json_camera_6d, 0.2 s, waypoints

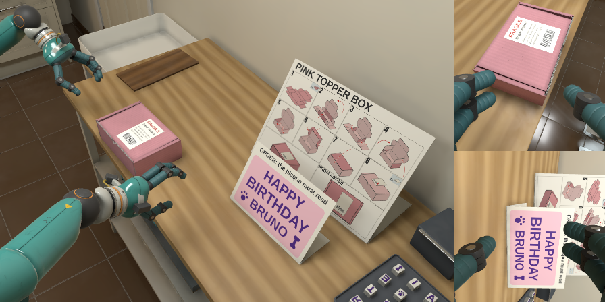R -123 86 987, 62 -8 78, 32 -88 -35, 66, tips 0 -42 145, 12 41 146, -12 41 147. L -403 -196 1267, 65 74 17, -54 61 -58, 66, tips 0 43 145, 12 -41 147, -12 -41 147. Base. Camera 912, 0 -72 -69
{"right": {"position": [-0.123, 0.086, 0.987], "rotation": [-0.718, -0.461, 0.521, 0.316, -0.883, -0.347], "gripper": 0.066, "thumb": [0.000, -0.042, 0.145], "index": [0.012, 0.041, 0.146], "middle": [-0.012, 0.041, 0.147]}, "left": {"position": [-0.403, -0.196, 1.267], "rotation": [0.532, -0.289, -0.796, -0.538, 0.611, -0.582], "gripper": 0.066, "thumb": [0.000, 0.043, 0.145], "index": [0.012, -0.041, 0.147], "middle": [-0.012, -0.041, 0.147]}, "base": [0.000, 0.000, 0.000]}

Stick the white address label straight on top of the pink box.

{"right": {"position": [-0.124, 0.086, 0.988], "rotation": [-0.714, -0.464, 0.524, 0.319, -0.882, -0.345], "gripper": 0.066, "thumb": [0.000, -0.042, 0.145], "index": [0.012, 0.041, 0.146], "middle": [-0.012, 0.041, 0.147]}, "left": {"position": [-0.461, -0.228, 1.288], "rotation": [0.564, -0.334, -0.755, -0.473, 0.619, -0.627], "gripper": 0.066, "thumb": [0.000, 0.042, 0.146], "index": [0.012, -0.041, 0.147], "middle": [-0.012, -0.041, 0.147]}, "base": [0.000, 0.000, 0.000]}
